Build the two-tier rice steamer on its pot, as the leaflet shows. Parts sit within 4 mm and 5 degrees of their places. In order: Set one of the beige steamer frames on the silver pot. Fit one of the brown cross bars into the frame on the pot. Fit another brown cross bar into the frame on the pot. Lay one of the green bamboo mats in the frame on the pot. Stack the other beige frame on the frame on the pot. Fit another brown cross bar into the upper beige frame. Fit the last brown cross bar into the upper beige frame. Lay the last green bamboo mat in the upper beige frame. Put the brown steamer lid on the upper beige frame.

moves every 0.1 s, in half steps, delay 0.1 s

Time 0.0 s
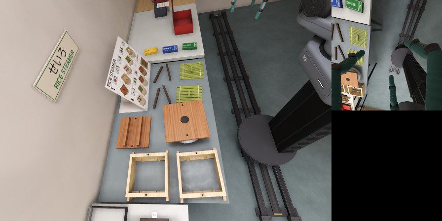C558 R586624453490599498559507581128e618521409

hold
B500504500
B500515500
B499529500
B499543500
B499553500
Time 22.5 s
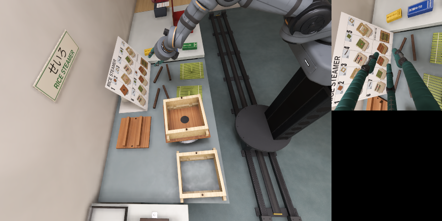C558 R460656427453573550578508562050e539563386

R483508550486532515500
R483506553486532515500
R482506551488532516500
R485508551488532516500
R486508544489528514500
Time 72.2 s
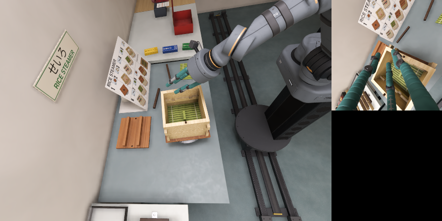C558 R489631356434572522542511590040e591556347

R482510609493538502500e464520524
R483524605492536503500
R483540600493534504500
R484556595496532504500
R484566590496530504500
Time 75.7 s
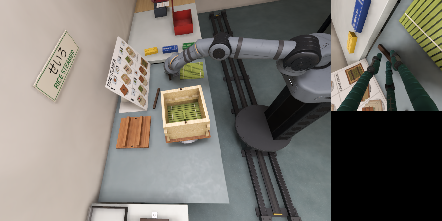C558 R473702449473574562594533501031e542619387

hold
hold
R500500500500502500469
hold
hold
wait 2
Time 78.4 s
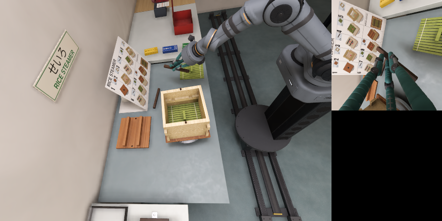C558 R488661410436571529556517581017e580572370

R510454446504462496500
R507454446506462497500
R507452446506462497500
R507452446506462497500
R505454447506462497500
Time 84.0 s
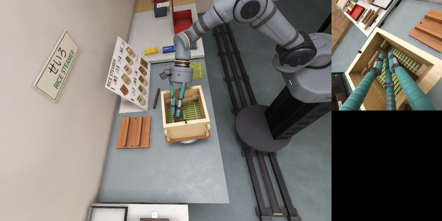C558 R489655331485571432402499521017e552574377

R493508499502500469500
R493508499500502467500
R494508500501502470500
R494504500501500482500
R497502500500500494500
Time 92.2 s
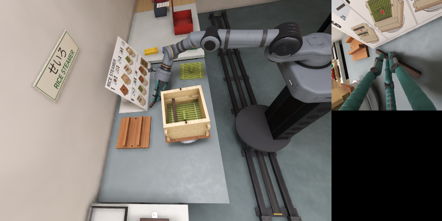C558 R452702386456573449458534584018e536623408

R499500499500500500491
R500500500500500500491
hold
hold
hold
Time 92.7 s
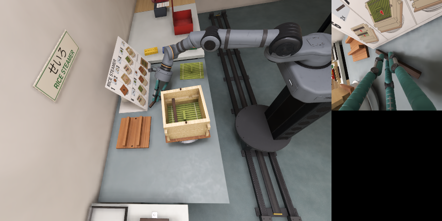C558 R452702387455573449458534585017e536623408

R500494500
R500482500e501490499
R500466500e501474499
R500454500e500456500
R500448500e500448500
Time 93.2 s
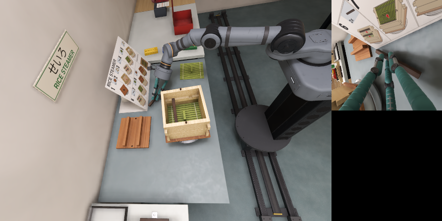C558 R452696386455573449458534584017e536617408

R500446500e500446500
R500452500e500452500
R500464500e499466501
R500482500
Re499496501
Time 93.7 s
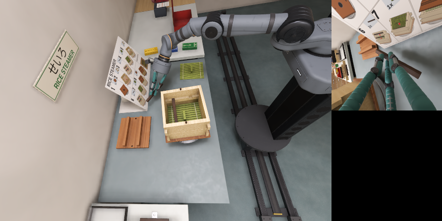C558 R452685387455574449458534585017e536607408

hold
hold
R504484496500498500500
R508468491499496499500
R516442483498494496500
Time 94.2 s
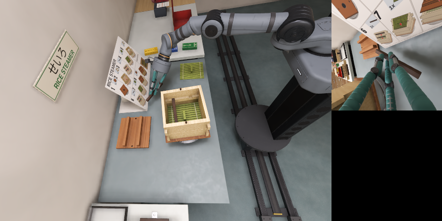C558 R453682386456573448457534584017e536604407

R522420477498492493500
R526402472497490492500
R527396471497488492500
R530394471497488492500
R530394471498488490500
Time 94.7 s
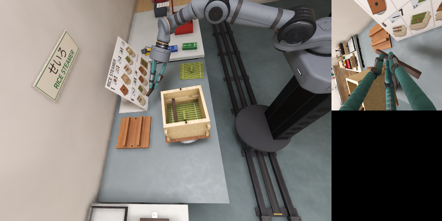C558 R459657379465575444453538580017e539583404

R530394471498488490500
R532398467498488490500
R540416458498484487500
R551436446498480484500
R563460433499476480500
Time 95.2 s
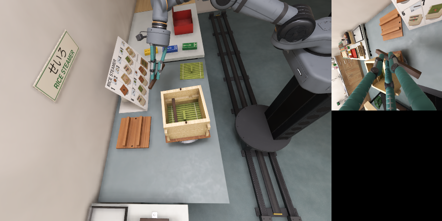C558 R469633369480577440447543573017e541572400

R575480423501472479500
R582492415504470479500
R584494414506470479500
R582494415509470478500
R582494418511470480500
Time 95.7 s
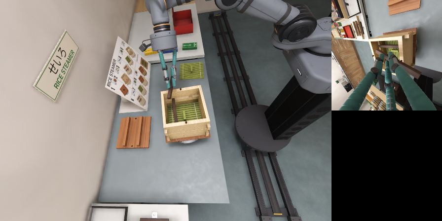C558 R490630348509581442439551561017e542568388

R577498424511472483500
R569502433511476486500
R554512446510482490500
R537520464507486493500
R521526481504492496500
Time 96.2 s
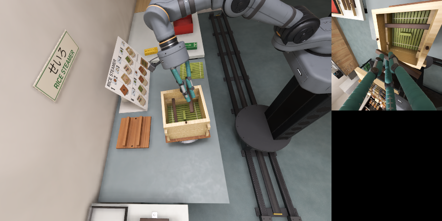C558 R506631332529584453433553553017e543566374

R505526494
R500516500
hold
hold
R500500500
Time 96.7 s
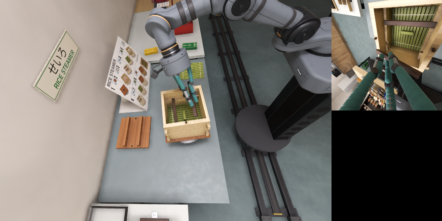C558 R507635331530584454433553553017e543567374

hold
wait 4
R499498501
hold
hold
hold
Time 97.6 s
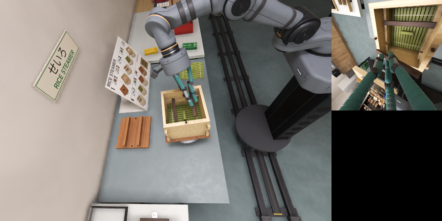C558 R506635332530584454433553553017e542567374

R501512501501502499500
R501524501
R500532500
R500536500500502500500
R500540500
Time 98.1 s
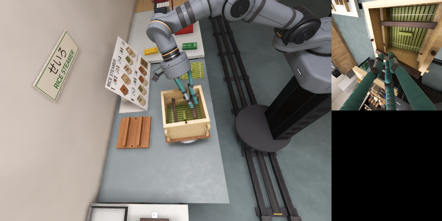C558 R507641332530584454434553554017e542568373

R499540501
R499534501499500499500
R499528501494500500500
R497522503486500500500
R500518506476500499500
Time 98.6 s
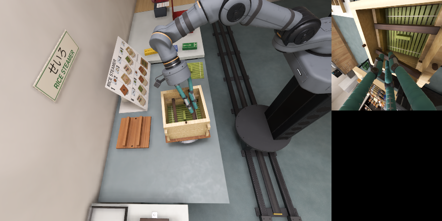C558 R507650332531581450435556551017e540572375

R500518506472500498500
R499518504473502497500
R499514501480502498500
R499510501489500500500
R501506501
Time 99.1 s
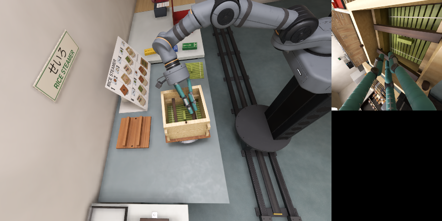C558 R506654332532569435436566539017e537578382

R500504500
R497504500500500500500
R496504499499500501500
R497504500499500513500
R500504500499500524500
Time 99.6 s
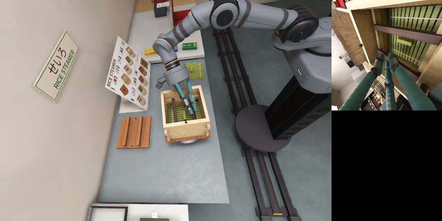C558 R506655332530569433434565537017e537577383

R506504500499500530500
R507506501500500533500
R506508500500500533500
R507508501499500530500
R504506501499500518500
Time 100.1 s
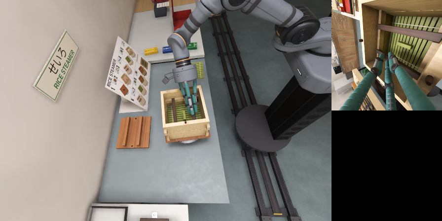C558 R507656332508573432418543537017e545562382

hold
hold
hold
hold
R500500500501500499510
